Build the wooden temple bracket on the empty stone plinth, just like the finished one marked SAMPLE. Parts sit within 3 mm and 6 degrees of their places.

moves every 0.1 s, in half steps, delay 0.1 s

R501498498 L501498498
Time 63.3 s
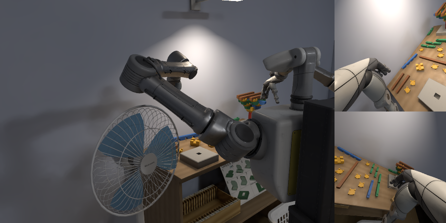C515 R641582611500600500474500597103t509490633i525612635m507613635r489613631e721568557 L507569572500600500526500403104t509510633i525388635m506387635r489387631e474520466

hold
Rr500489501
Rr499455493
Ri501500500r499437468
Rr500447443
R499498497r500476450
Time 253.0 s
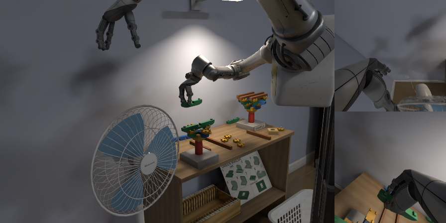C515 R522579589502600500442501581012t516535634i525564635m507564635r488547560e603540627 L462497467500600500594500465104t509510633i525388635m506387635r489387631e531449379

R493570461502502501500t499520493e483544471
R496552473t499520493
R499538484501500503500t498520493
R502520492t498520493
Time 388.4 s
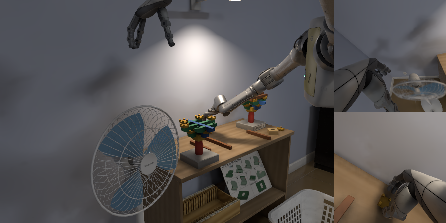C515 R564643678499600501451498587045t514520634i526581635m507581635r489544571e645552613 L489497457500600500594500465104t509510633i525388635m506387635r489387631e557448369

hold
hold
R504504497500502500500
R504514496
R503524495
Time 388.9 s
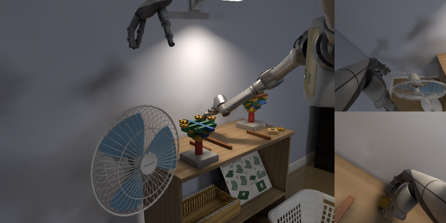C515 R564643678499600501451498587045t514520634i526581635m507581635r489544571e645553613 L489497457500600500594500465104t509510633i525388635m506387635r489387631e557448369

R502528496
R502522496
R503512499
hold
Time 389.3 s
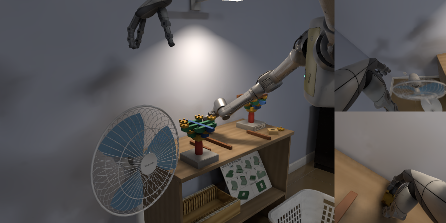C515 R564649677499600501452499588045t514520634i526581635m507581635r489544571e642556610 L489497457500600500594500465104t509510633i525388635m506387635r489387631e557448369

hold
hold
hold
Rt500502500i499499500m500498500
Rt501505500i499496500m500495500
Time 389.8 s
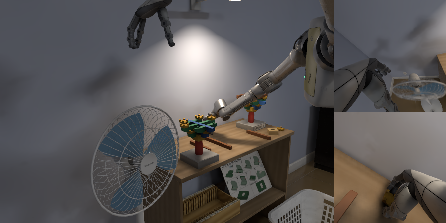C515 R564650677499600501452498588045t514520634i526581635m507581635r489544571e641557610 L489497457500600500594500465104t509510633i525388635m506387635r489387631e557448369

Rt501505500m500495500
Rt501505500i500496500m500495500
Rt501504500i500496500m500495500
Rt501504500i500496500m500495500
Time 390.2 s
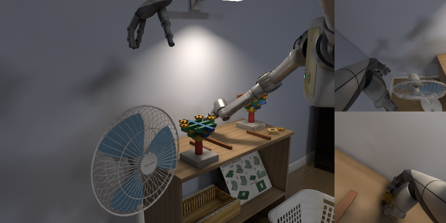C515 R564650677499600501452498588034t514525634i525576635m507575635r489544571e641557610 L489497457500600500594500465104t509510633i525388635m506387635r489387631e557448369

Rt500501500i500496500m500498500
Rt500499500i500499500m500500499
Rt501509498i500498499m500496498r500500499
Rt502518496i499495499m499492498r500500497
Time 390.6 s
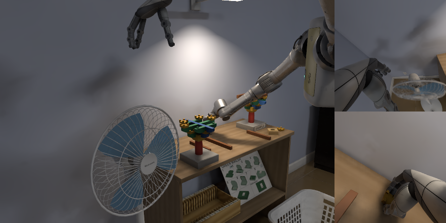C515 R564650677499600501452498588032t514525634i525574635m507574635r489544571e641557610 L489497457500600500594500465104t509510633i525388635m506387635r489387631e557448369

R501494498t502523494i499491498m499489497
R502482496t502521494i499490498r500500497
R500466496t502521494i499489497m500488495r500500497
R500444491t502521494r500500497
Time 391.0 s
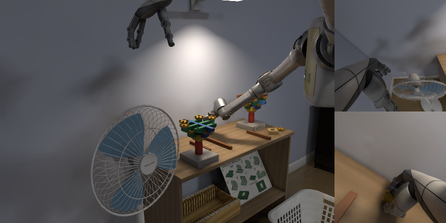C515 R564648677499600501452498588029t515528634i525574635m506573636r489544567e642556610 L489497457500600500594500465104t509510633i525388635m506387635r489387631e557448369

R500422487501500498500t501521494m500488496r500500497e532450534
R501406476499496497500t501521494r500501497e539436538
R500396469499490497500t501521494r500501497e542428537
R501394462499478497500t501521494r500501497e541420534
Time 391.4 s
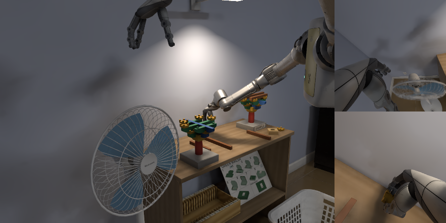C515 R564631674500600502450498587028t515528634i525573635m507573635r489544563e650547617 L489497457500600500594500465104t509510633i525388635m506387635r489387631e557449369

R498394459499468497500t501521494r500501498e538414531
R498394454496464498500t501521494
R497396452496462498500t501521494r500502499
R499398448496462498500t501521494
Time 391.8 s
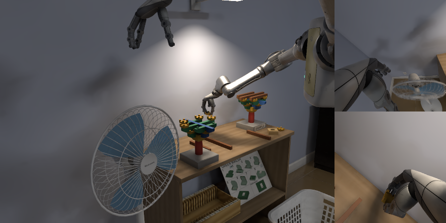C515 R563610666501600502432499574028t515528634i525573635m507573636r489546561e660529623 L489497457500600500594500465104t509510633i525388635m506387635r489387631e557449369

R500400446496462498500t501521494
R500402442496462498500t501521494
R500404437496460498500t501521494
R501410431496460498500t501521494
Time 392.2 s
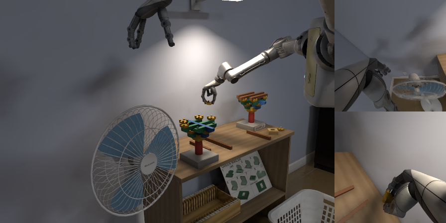C515 R563590655502600502415501552028t515528634i525573635m507573636r489547560e666511626 L489497457500600500594500465104t509510633i525388635m506387635r489387631e557449369

R500414424496462500500t501521494
R500430415496462500500t501521494
R500444406496462500500t501521494
R496462397497460501500t501521494
